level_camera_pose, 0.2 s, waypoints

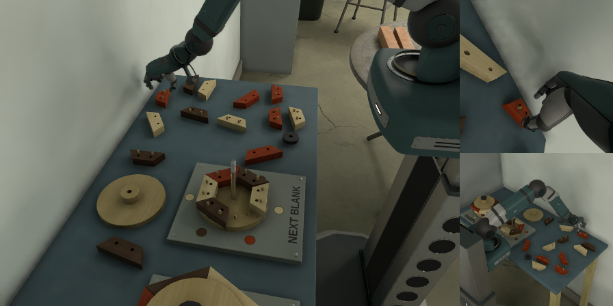R -224 571 958, -11 92 37, -99 -14 4, 31, tips 15 15 124, 15 78 126, 6 44 74. Base. Camera 631, -1 66 75, 100 1 0
R444643490489592537401486504031t500500500i500500500m500500500 B500500500

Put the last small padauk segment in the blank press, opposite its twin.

R443644492488591539401486503031
